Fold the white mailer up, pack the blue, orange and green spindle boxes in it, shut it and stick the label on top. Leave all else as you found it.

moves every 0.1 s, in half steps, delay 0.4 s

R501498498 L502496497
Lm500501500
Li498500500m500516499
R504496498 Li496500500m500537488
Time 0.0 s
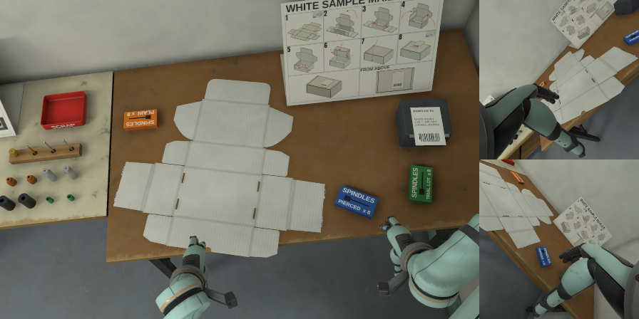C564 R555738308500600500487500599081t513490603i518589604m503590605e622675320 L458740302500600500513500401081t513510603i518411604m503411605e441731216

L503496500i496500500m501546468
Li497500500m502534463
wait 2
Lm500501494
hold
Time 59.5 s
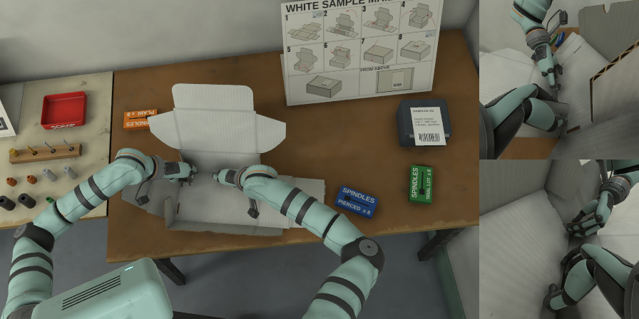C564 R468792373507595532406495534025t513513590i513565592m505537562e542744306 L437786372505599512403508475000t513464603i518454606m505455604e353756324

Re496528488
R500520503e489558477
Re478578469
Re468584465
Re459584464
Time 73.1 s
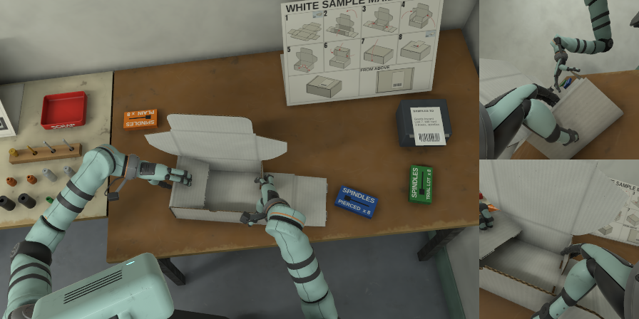C564 R484778352451587508522504598081t513478597i521595600m500604597e523786273 L433776365549587497413549505055t513494605i517426605m503426605e348764314

L510518497501500533500t500496500i499501500m500500499
L505520496501500533500
L502518497502500531500t500496500
L500516500502500531500t500495499i500505500m500503500
L500514500504500530500
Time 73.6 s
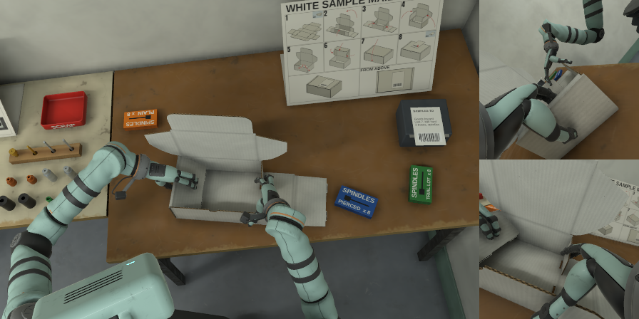C564 R484778352451587508522504598081t513478597i521595600m500604597e523786273 L435780365530595498405530506052t513490605i518425605m503425606e349760319

L501514498502500528500t500496499i500506500m500504500
L501510498503500524500t500496499i500506500m500504500
L501504498
L503502500499500504500t500496500m500502500e512506501
L504502498e510506500
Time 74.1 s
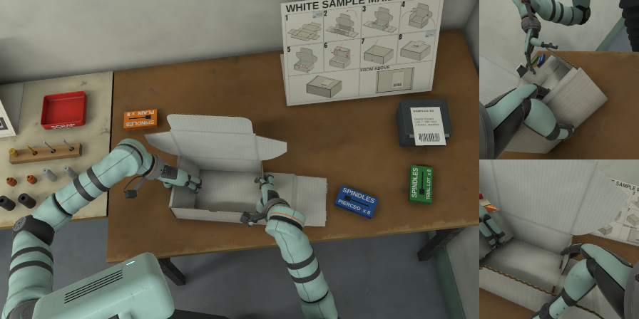C564 R484778352451587508522504598081t513478597i521595600m500604597e523786273 L435786364501600500400501506043t513483604i518429605m503427605e353753326

Lt500497500i500503500m500501500
Lt500496500i500504500
L501502498t500495499i500505500m500502500
L500502497t500495499
L497502498t500495499i500505500
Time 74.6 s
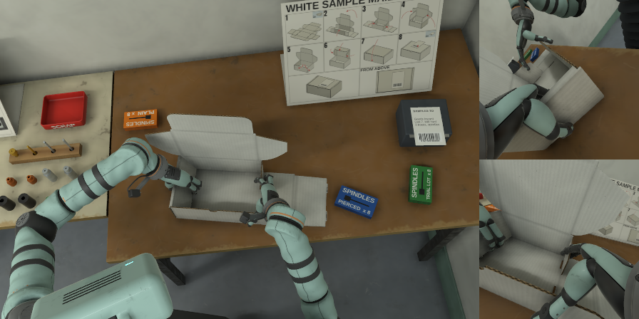C564 R483778352451587507522504598081t513478597i521595600m500604597e523786273 L434786365494600501400494506037t514480604i518432605m504430605e355751328

L497502498t500490498i500509498m500506499
L497500498t500490498i500509498
L496498499t501489497i500509498m500506499
L496498499t501489497i500507499m500504500
L496496499t501489497i500507499m500504500
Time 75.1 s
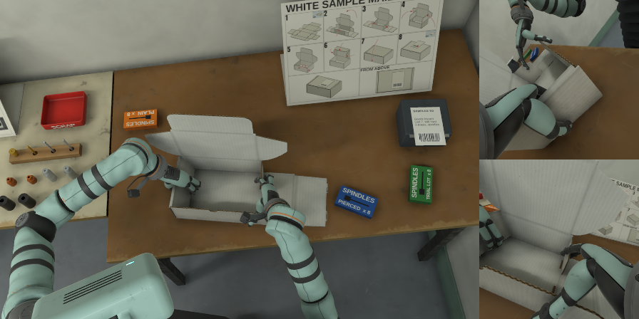C564 R484778352451587508522504598081t513478597i521595600m500604597e523786273 L434787365493600500400493506030t513476603i518436605m504433605e355751328

L497496498t501489497i500507499m500504500
L497496498t501488496i500508498m500504499
L497496498t501487496i499508498m500505499
Lt501487495i499508498m500505499
Lt502487495i500508498m500504500
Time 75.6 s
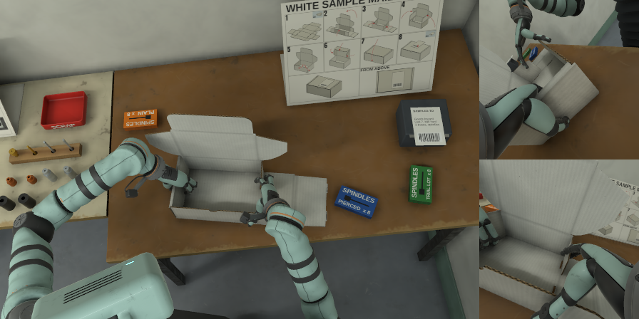C564 R484778352451587508522504598081t513478597i521595600m500604597e523786273 L432787365493600500400493506013t513469602i518445604m504441604e354751327

Lt502485494i500510497m500504500
Lt502484493i500511496m500504499
R492496504503502500500 L501500498t502482492i499512496m500505499
R484490508508504499500 Lt503481491i499513495m500506498
R474484506510504500500 L501502498t503479490i499514495
R471480499508506499500 L501504498t503478489
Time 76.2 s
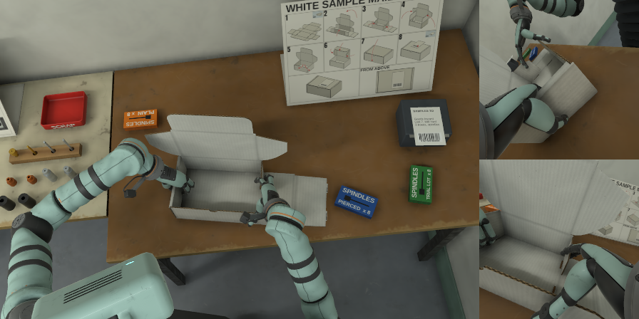C564 R484778352451587508522504598081t513478597i521595600m500604597e523786273 L431787365493600500400493506005t513465602i518449604m504447604e353751327

R485464490511506498500 Lt503477488i500515494m500506497
R502448484514506498500t500499499i498506497m503501500 Lt504476488
R505460489510504497500t500498498i499507496m501503498
R503484495503502500500t500498499 Lt504475486i500516493m501507497
Rm500501499 Lt504474486i499517493
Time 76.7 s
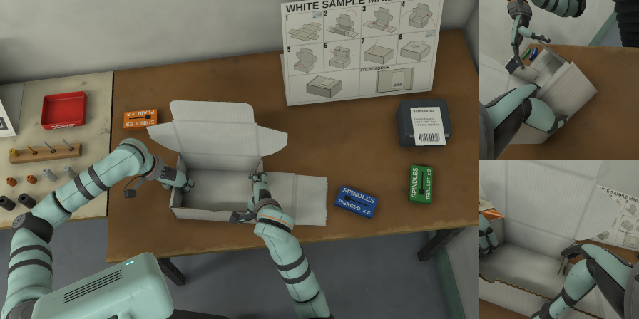C564 R479774353453587516526497596081t513478597i519596600m501601599e520787274 L431787365493600500400493506004t513465602i517449604m503448604e353751327

L500504497t504473485i499518492m501508497
hold
Lt505472483i500519491m500509496
Ri500499500 L500504497
R500496497
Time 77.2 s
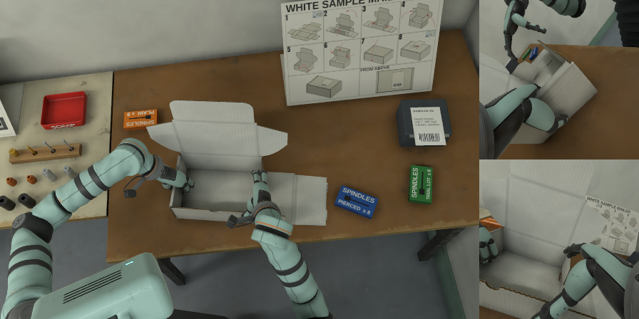C564 R479768351455586522529491595081t513476596i518603596m503603597e519787275 L432787365493600500400493506004t513465602i516450604m504448603e353751327

hold
hold
R494488498505488493500t500502501i500500501m500498502 L500506500
R486480495511476488500t500505503i500497503m500495504 Lt504477488i501516493m500507496
R482478494513472485500t500505503i500496503m500495503 Lt503481491i502513495m500506497
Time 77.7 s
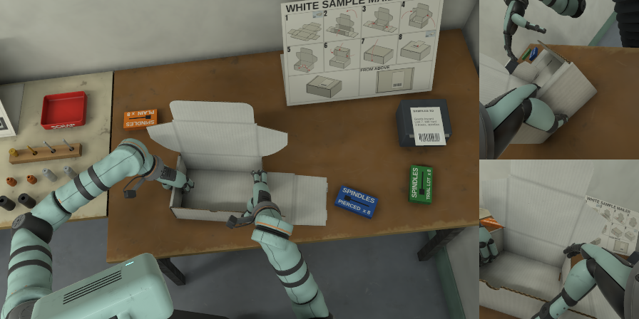C564 R480768351455586522529491595081t513476596i518602596m503603597e519787275 L431787364493600500400493506003t513465602i515449604m504448603e353751327

R482476494512470484500i500493504m500494503 L500508500t503484493i502511496m500505498
R483476496510470485500t500502501i500493504m500494503 Lt502486494i501509497m500504498
R482476494512470486500t500502501m500495503 Lt502487495i500508498m500504499
R482476494512470486500t500502501i500495503m500495503 Lt501488496i500507498m500503499
R482476494512472486500t500502501i500495502m500495502 Lt501489496
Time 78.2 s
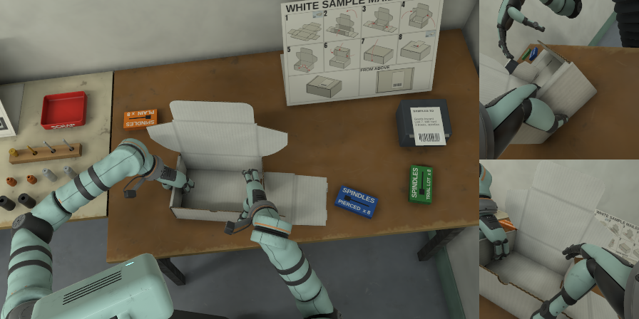C564 R476764350460589521511482598081t513480598i518599599m503598600e522785277 L432787365493600500400493506004t513465603i517449604m503448603e353751327

R482476494512472486500t500503501i500495502m500495501 Li499506498
R482478494512470486500t500504502i500496502m500495501
R472486497509472487500t500504502m500495500
R461496499507474490500t500504502i500498501m500494500
R457500499506474492500t500504502i500496501m500495500e482496519 Lt502489496
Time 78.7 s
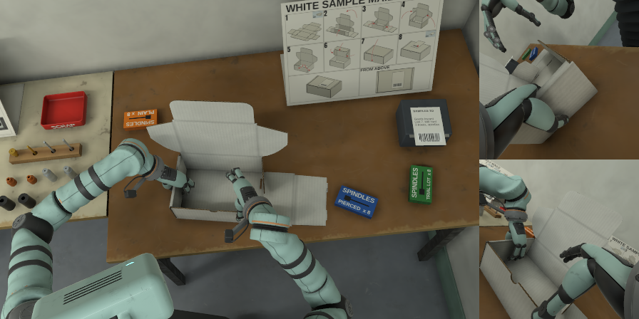C564 R472758349467592521480471594081t513484600i518590603m503590605e527780283 L432787365493600501400493506005t513466603i518449604m503448603e353751327

R458498500506474492500t500504502i500495501m500494501e479496519 Li500505498
R457500501506474492500i500496500m500494500
R457500501506472492500t500503501i500496500m500495500
R457498499506472492500t500503501m500495500
R457498499507474490500t500506501i500496500m500495500
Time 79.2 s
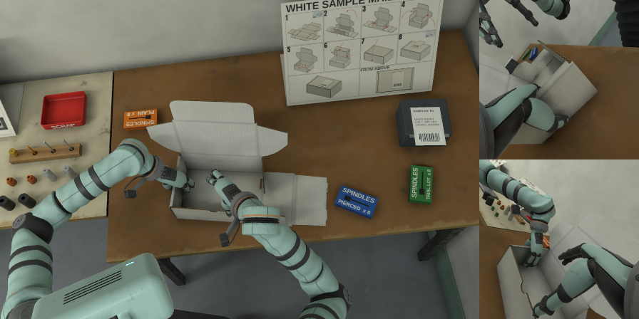C564 R462757349471594521453468582081t513489603i518585606m503582605e527776289 L432787365493600500400493506005t513466603i517449604m503448603e353751327

R458500500506474492500t500506500m500495500
R460500501506474492500i500497500m500495500
R463500503507474497500t500503500i500497500m500495500
R469504505503474502500t500505500i500497500m500495500e478502507
R471504506501474506500t500505500i500497500m500495500
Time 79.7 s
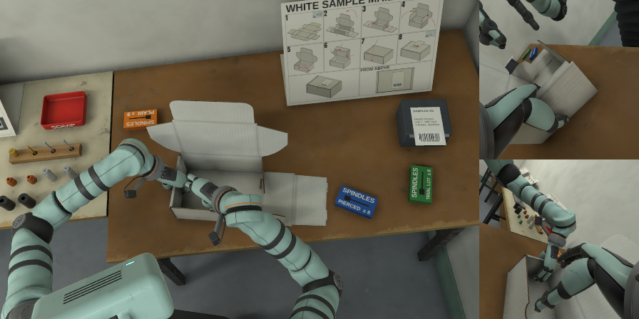C564 R450757349475595519431469565068t513496605i518578606m503573605e522773295 L432787365493600501400493506005t513466603i518449604m503448603e353751327

R471504506501472506500t500504500i500497500m500495500
R473506507502472504500t500504500i500497500m500495500
R473506507502476504500t500504500i500497500m500495500
R485502504502486504500t500504500i500497500m500495500
R497498500t500504500i500496500m500495500 Lt501490496i500505499
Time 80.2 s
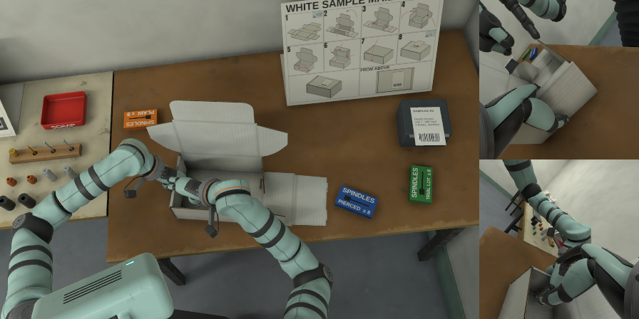C564 R440759350471594515417467544054t513503605i517574606m503566605e517771299 L432787365493600501400493506005t513466603i518449604m503448603e353751327

Rt500505500i500496500m500495500
Rt500505500i500496500m500495500
Rt500505500i500495500m500495500
Rt500505500i500495500m500495500
Rt500505500i500494500m500495500
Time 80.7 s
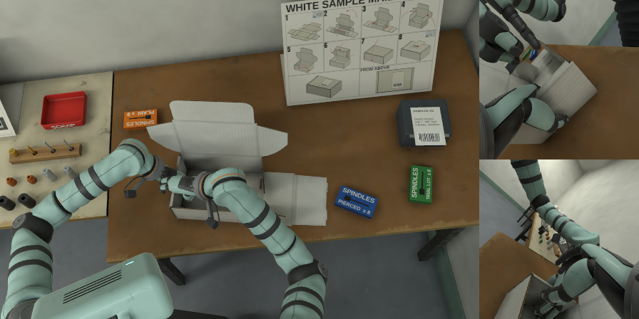C564 R436760352466593512412464531042t513508605i517569606m504558605e514770301 L432787365493600501400493506005t513466603i518449604m503448603e353751327

Rt500505500i500494500m500495500
Rt500505500i500494500m500495500
Rt500505500i500493500m500494500
Rt500506500i500493500m500494500
Rt500506500i500493500
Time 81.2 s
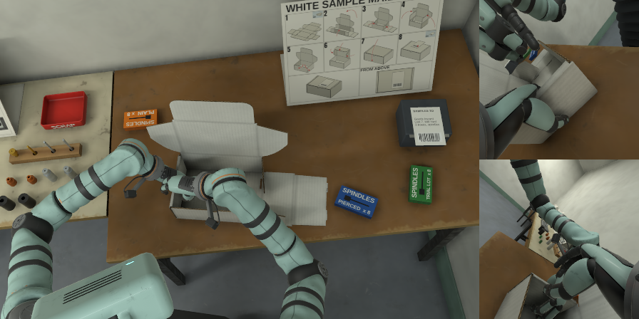C564 R436760351466593512412464531027t513516605i517561606m504550605e514771301 L432787365493600501400493506005t513466603i518449604m503448603e353751327

Rt500506500i500493500
Rt500506500i500493500
Rt500506500i500493500
Rt500506500i500494499
Rt500506500
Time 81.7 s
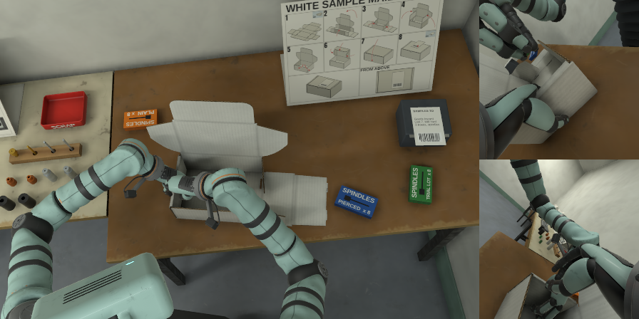C564 R436760351466593512412464531010t513524605i517551606m504542606e514771301 L432787365493600501400493506005t513466603i518449604m503448603e353751327

Rt499506500
Rt500503499i500498499m500499499
R498500499500494500500t501513495i499491497m500496498
R498502499500482497500t503525487i498483492m501492495
R497504498500476497500t502518492i499487494m500495497
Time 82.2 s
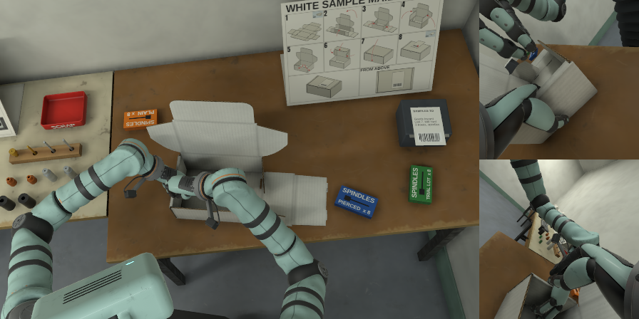C564 R436760352466593512412464531000t513532605i517542605m504542606e514771301 L432787365493600501400493506005t513466603i518449604m503448603e353751327

R496508499500478497500t502508497i499493497m499498499
R493516500498484499500t501500500i500499500m499501501
R490528500500492500500t501500499
R491530499e483518486
R496520499t500502499 Lt501491497m501504498
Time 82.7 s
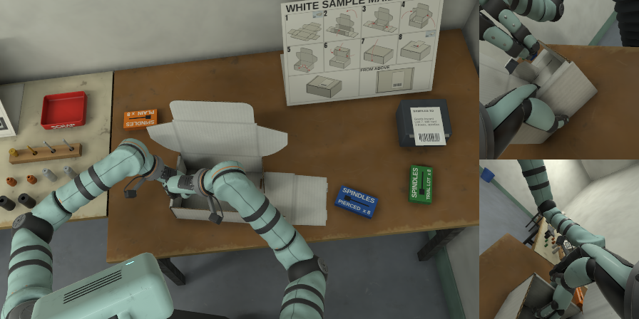C564 R435762351467594507408466518000t512537603i517542605m503540604e514768303 L432787365493600501400493506005t513466603i518449604m503448603e353751327

R500516500
R503520500
R504522498i500497499m500498500
R503532500
R500536500
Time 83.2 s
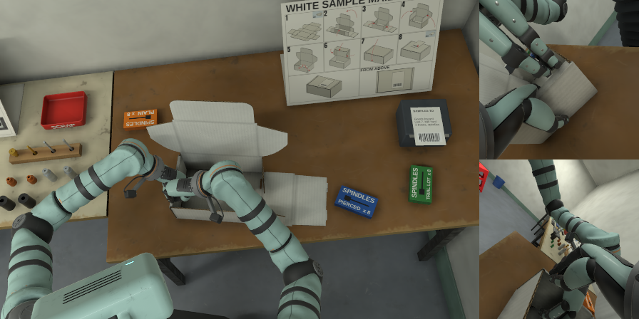C564 R433768351466594506407466514000t512534603i518542606m504541605e511771301 L432787365493600501400493506005t513466603i518449604m504448603e353751327

Lt502490496
R498522499
R497498500 L500504500
R510474497499502494500i499493498
R533452492499508494500t499502500e528480513
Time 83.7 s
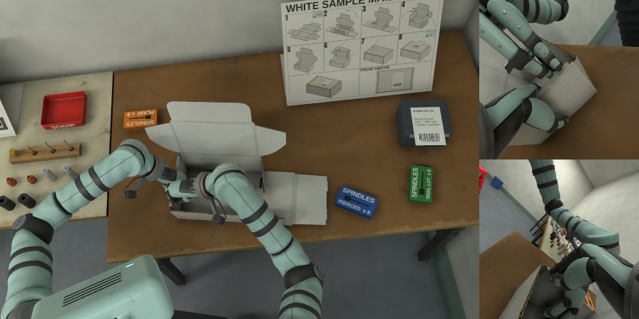C564 R434769351464593506408464515000t513535603i519546606m504540605e512772300 L432788364493600501400493506005t513467603i518449604m504449603e353751327

R559450483500514493500i499497499m500501499e548482502
R581468476497522490500e566488486
R592484475495526489500e576492473
R593490476495528489500t500503499e578490467
R592494475495528489500e574486465
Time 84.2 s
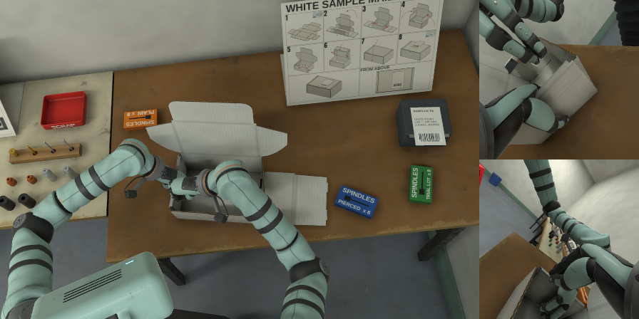C564 R439762350468595507407467519000t512534604i518542605m504539605e515769302 L432788365493600501400493506005t514467603i518450604m504449602e353751327

R592498477495528487500e571484462
R592506482492526487500e566482459
R591518489490524486500e560482457
R591526493489522485500m500499500e553484457
R591528493487522484500e547484458
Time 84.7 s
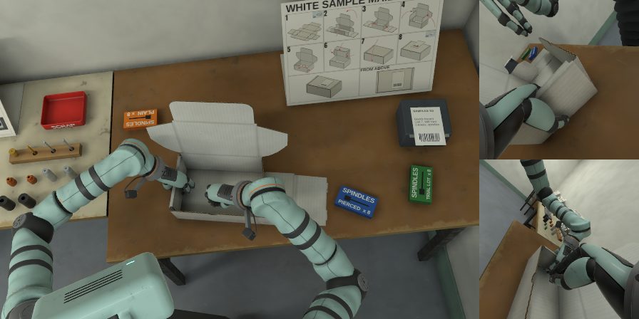C564 R464759344480597510413477543000t512535604i518542605m504541605e535767294 L432788365493600501400493506005t514467603i518450604m504449602e353751327

R569520493492516487500
R532508496497508493500
Rt500502499i500498499
R497498500498500499500
hold
